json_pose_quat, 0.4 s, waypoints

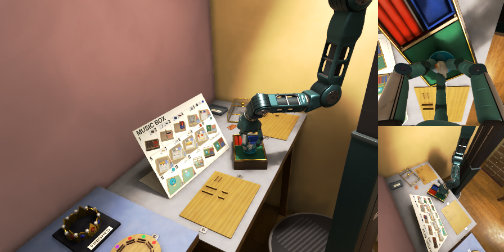R 261 269 76, 0 -1 -100, -99 14 -1, 19, tips 0 -18 152, 16 9 152, -15 9 152. Base. Camera -433 956 734, 76 -44 -48, -54 -83 -10
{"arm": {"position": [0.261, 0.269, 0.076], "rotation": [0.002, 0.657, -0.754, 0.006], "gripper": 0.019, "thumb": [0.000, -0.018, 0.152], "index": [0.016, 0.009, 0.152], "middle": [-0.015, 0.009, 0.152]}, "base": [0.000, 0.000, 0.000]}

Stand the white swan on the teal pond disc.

{"arm": {"position": [0.262, 0.269, 0.076], "gripper": 0.023, "thumb": [0.000, -0.021, 0.152], "index": [0.017, 0.010, 0.152], "middle": [-0.017, 0.010, 0.152]}}
